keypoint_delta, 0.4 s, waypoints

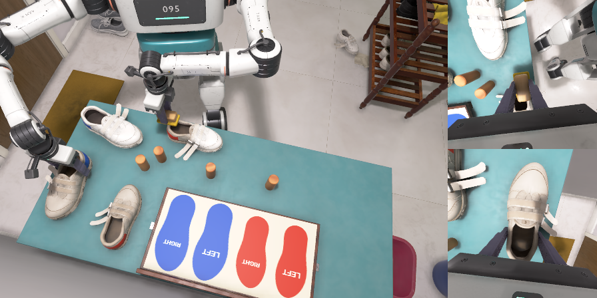R -476 922 330, 0 100 0, -98 0 22, 76. L -173 868 514, 0 100 0, 25 0 97, 33. Base. Camera 961, 3 91 41, 100 -3 0

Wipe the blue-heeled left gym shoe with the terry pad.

R499500500491500501510500497 L492503502493499469510499533 B500500500
